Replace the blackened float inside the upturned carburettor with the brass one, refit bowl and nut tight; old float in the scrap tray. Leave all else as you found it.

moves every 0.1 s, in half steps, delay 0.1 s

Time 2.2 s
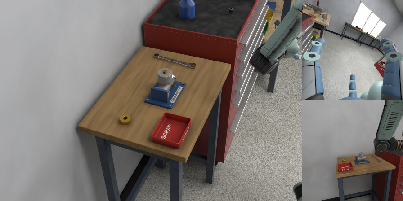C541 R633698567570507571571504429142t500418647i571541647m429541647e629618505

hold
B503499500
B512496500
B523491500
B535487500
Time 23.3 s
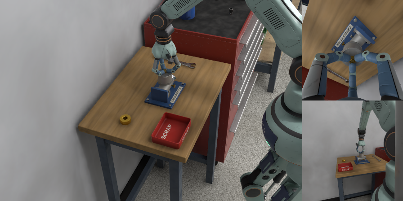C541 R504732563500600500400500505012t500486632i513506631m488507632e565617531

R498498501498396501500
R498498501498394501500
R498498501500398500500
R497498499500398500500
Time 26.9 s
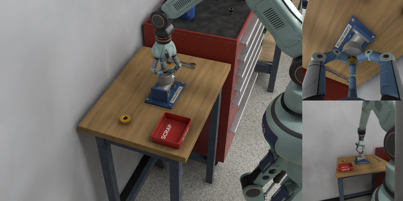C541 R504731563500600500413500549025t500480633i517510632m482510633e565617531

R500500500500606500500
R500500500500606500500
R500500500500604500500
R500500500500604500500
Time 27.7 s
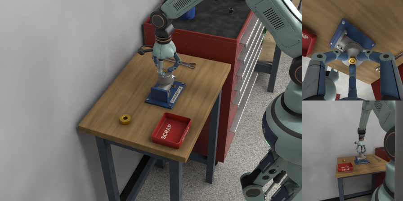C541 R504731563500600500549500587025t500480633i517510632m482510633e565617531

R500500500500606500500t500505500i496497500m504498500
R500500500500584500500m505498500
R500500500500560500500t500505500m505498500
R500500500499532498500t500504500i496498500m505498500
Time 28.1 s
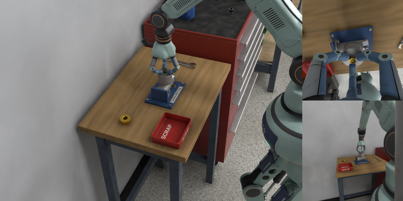C541 R504731563499600500593501536017t500484633i514508633m485508633e566617531

R500500500500506500500t500504500i496498500m500500499
R500500500502482499500t500500499i498499499m502498498
R500500500500466500500t500503497i495497496m506496495
R500500500500448500500t500505495i493496494m509495494
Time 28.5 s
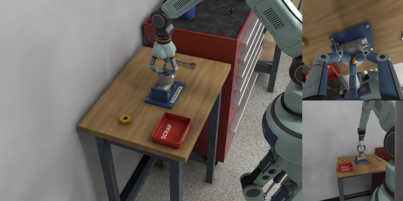C541 R504731563500600500593500536014t500486633i513508633m486508633e565617531

R500500500500434500500
R500498500500416500500t500504497
R498498501500402500500t500504497i494496495
R498498501500396500500t500505497i492495495m509495495
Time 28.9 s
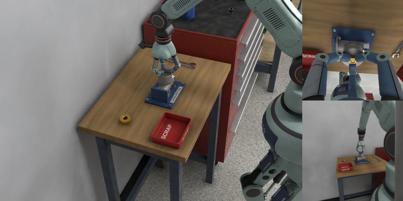C541 R504732563500600500561500580013t500486632i512507632m487507632e565617531

R500498500498396501500t500506496i492494494m510495494
R500498500498396501500t500507496i491494494m511495493
R498498501500396500500
R498498501500396500500
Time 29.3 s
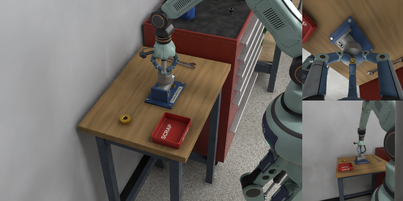C541 R504731563500600500487500599012t500486632i512506632m488507632e565617531

R498498501500396500500
R498498501500394500500
R498498501500394500500
R498498501498398501500
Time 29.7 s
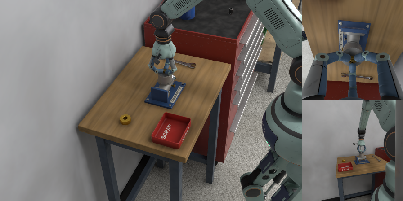C541 R504731563500600500421500561012t500486632i512506632m488507632e565617530

R498498501498396501500
R498498501500396500500
R498498501500396500500
R498498501500394500500
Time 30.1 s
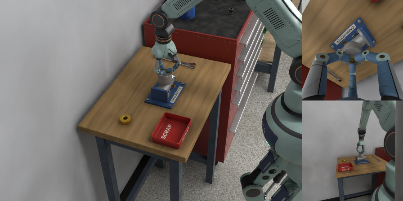C541 R504731563500600500401500488012t500486632i513506632m488507632e565617531

R498498501500396500500t500507495i490496493m509495494
R498498501500398500500
R498498501500398500500
R498498501500396500500
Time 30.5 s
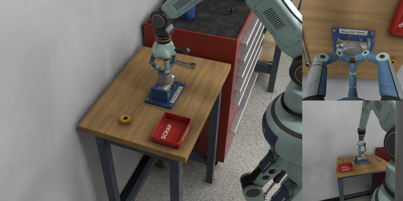C541 R504731563500600500438500422012t500486632i513506632m488507632e565617531

R498498501500394500500
R498498501500396500500
R498498501500394500500
R498498501500396500500
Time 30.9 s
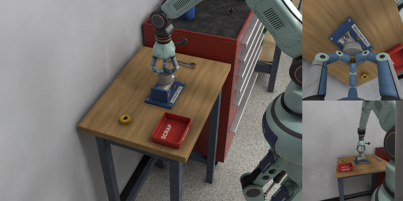C541 R504731563500600500512500401012t500486632i513506632m488507632e565617531

R498498501498400501500t500505497i492496494m507495495
R498498501498416501500t500502499i497498498m503498498
R498498501501440502500t500499500i501500500m499500500
R498500501501466502500t500497500i502501500m498501500
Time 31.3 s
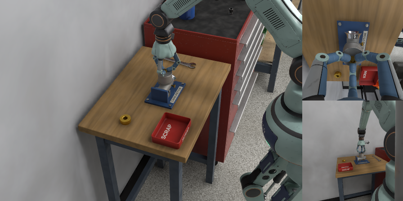C541 R504731563500600500571500430013t500486632i513507632m488508632e566617531

R499500498500488500500t500495500i504502500m496502500
R500500500t500494500i504502499m495503499
Ri504502500m496502500
R500500500500502500500t500498500i502501500m498501500
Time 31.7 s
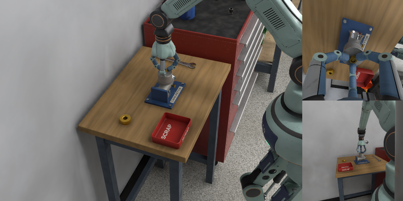C541 R504731563500600500578500437023t500480632i517509632m483510632e565617531

R500500500500512500500i500501500
R500500500500526500500
R500500500500546500500
R500500500500566500500
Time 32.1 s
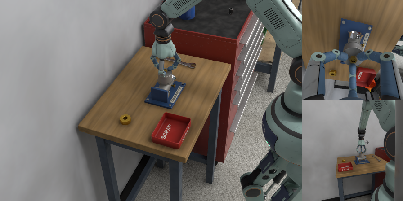C541 R504731563500600500568500427025t500479632i518511632m482511632e566617531

R500500500500586500500
R500500500500600500500
R500500500500604500500
R500500500500604500500
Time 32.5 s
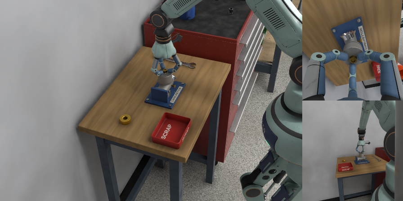C541 R504731563499600500509500400025t500479632i518511632m482511632e566617531

R500500500499604498500
R500500500499606498500
R500500500502606499500
R500500500502606499500
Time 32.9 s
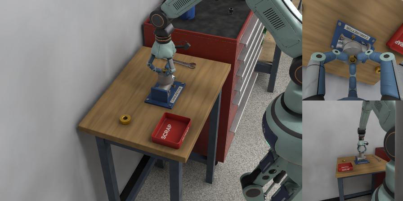C541 R504731563500600500436500424025t500479632i518511632m482511632e565617531

R500500500500606500500
R500500500500606500500
R500500500500604500500
R500500500500604500500
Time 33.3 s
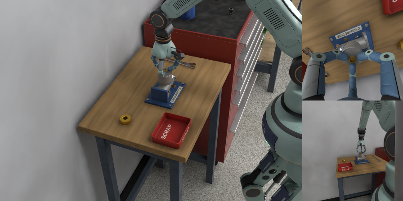C541 R504731563500600500400500492025t500479632i518511632m482511632e565617531

R500500500500604500500
R500500500500606500500
R500500500500608500500
R500500500500606500500
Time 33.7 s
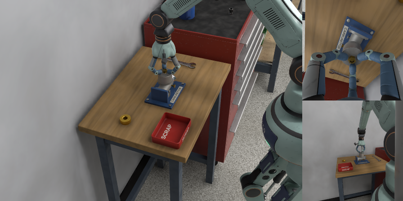C541 R504731563500600500425500566025t500479632i518511632m482511632e565617531

R500500500500602500500
R500500500502604499500
R500500500502606499500
R500500500500606500500
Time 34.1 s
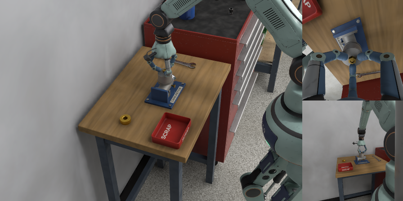C541 R504731563500600500493500600025t500479632i518511632m482511632e565617530

R500500500500606500500
R500500500500604500500
R500500500500604500500
R500500500502604499500t500505500i496498500m504498500
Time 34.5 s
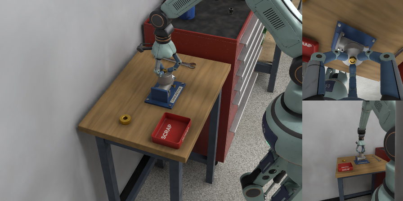C541 R504731563500600500567500575025t500479632i518511632m482511632e565617531

R500500500502584499500i496497500
R500500500500560500500m504497500
R500500500500532500500t500504500i496497500m504497500
R500500500500504500500i496498500m500499500
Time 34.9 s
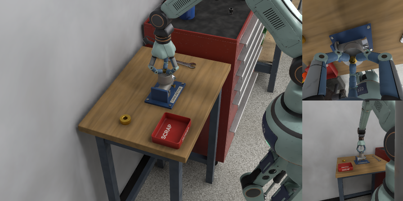C541 R504731563500600500596500528017t500484632i514508632m486509633e565617531

R500500500500482500500t500504500i496498500m499500500
R500500500500466500500t500500499i498499498m503498498
R500500500500450500500t500502497i495497495m508496495
R500500500500434500500t500504496i493495494m510495494
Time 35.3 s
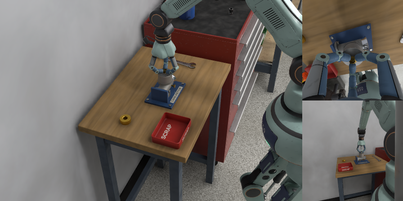C541 R504731563500600500590500543014t500486632i512508633m486508633e565617531

R500500500500416500500
R499498498498402501500t500505497i493495495
R499498498498398501500i492495495m510495494
R498498501500396500500t500506496i490494493m511494493
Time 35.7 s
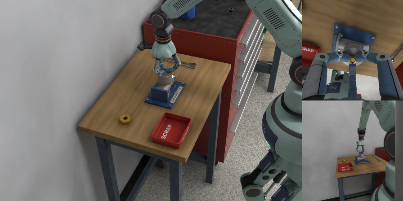C541 R504731563500600500545500589012t500486631i512507632m487507632e565617531

R498498501500396500500
R500500500500398500500
R500500500498398501500
R498498501498396501500i491495494
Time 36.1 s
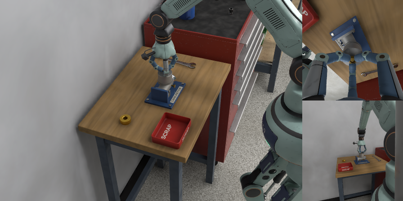C541 R504731563500600500469500595012t500486631i512506632m487507632e565617531

R498498501500398500500
R498498501500396500500
R500498500500396500500
R498500501500396500500
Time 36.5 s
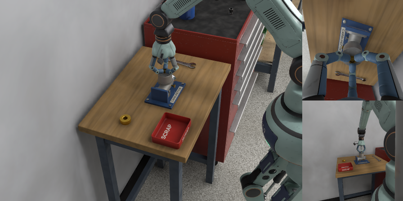C541 R504731563500600500411500546012t500486632i512506632m488507632e566617530

R498500501500396500500
R500498500498398501500
R500498500498398501500
R498500501500398500500
